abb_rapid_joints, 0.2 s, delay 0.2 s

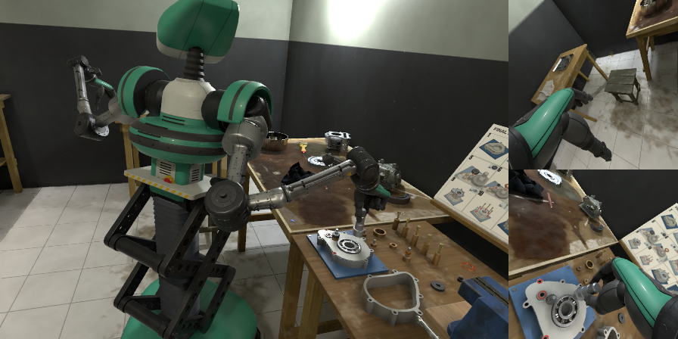R joints -47 11 87 127 84 -79 -31, 128 -559 126, 1 -1 -100, 97 -24 1, 7, tips 15 31 124, 16 61 125, 7 45 63, -10 42 56, -22 42 51. L joints -9 52 82 90 69 -108 -40, 242 677 228, 0 0 -100, -100 0 0, 96, tips 15 12 123, 21 -106 124, 4 -106 125, -13 -107 122, -28 -104 102. Torso joints 201. Base. Camera -710 -660 581, 81 44 -39, 50 -86 6
T_ROB_R: MoveAbsJ [-47.1,10.8,86.9,127.1,84.3,-78.6,-30.7], vmax, fine, tool0;
T_ROB_R: g_MoveTo 6.7;
T_ROB_R: Set_thumb [15.1,31.3,123.9];
T_ROB_R: Set_index [16.4,61.4,124.8];
T_ROB_R: Set_middle [6.5,44.6,63.0];
T_ROB_R: Set_ring [-9.9,42.1,56.0];
T_ROB_R: Set_little [-21.9,42.0,50.6];
T_ROB_L: MoveAbsJ [-9.0,51.8,81.5,90.1,68.9,-107.9,-39.9], vmax, fine, tool0;
T_ROB_L: g_MoveTo 96.0;
T_ROB_L: Set_thumb [15.0,12.0,123.1];
T_ROB_L: Set_index [21.1,-105.7,124.2];
T_ROB_L: Set_middle [4.0,-106.2,125.3];
T_ROB_L: Set_ring [-12.6,-106.9,121.5];
T_ROB_L: Set_little [-28.1,-104.4,102.2];
Set_torso [200.8];
Set_base [0.0,0.0,0.0];

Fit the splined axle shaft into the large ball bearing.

T_ROB_R: MoveAbsJ [-47.6,4.3,88.0,127.5,86.4,-79.4,-36.9], vmax, fine, tool0;
T_ROB_R: g_MoveTo 0.0;
T_ROB_R: Set_thumb [16.2,47.1,118.9];
T_ROB_R: Set_index [18.3,46.8,119.4];
T_ROB_R: Set_middle [6.5,44.6,62.9];
T_ROB_R: Set_ring [-10.4,41.6,56.7];
T_ROB_R: Set_little [-21.5,42.1,50.4];
T_ROB_L: MoveAbsJ [-9.0,51.8,81.5,90.0,69.0,-107.9,-39.9], vmax, fine, tool0;
